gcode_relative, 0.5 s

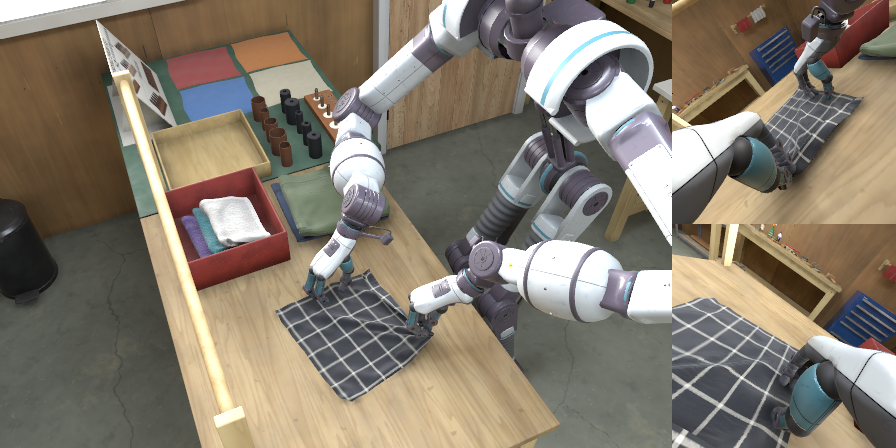R 588 83 20, 0 3 -100, 98 21 0, 37, tips 21 29 153, 29 87 154, 6 87 154. L 431 289 61, 6 -1 -100, -98 19 -6, 0, tips 21 -52 153, 33 -60 154, 5 -64 154. Base. Camera 868 1005 1221, -22 -67 -71, -94 35 -4

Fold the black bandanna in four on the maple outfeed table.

T1 G91 G1 X0.0 Y0.0 Z0.0 A0.0 B0.0 C0.0 S38.2
T2 G91 G1 X-11.6 Y10.8 Z10.8 A0.8 B2.0 C-13.2 S0.0
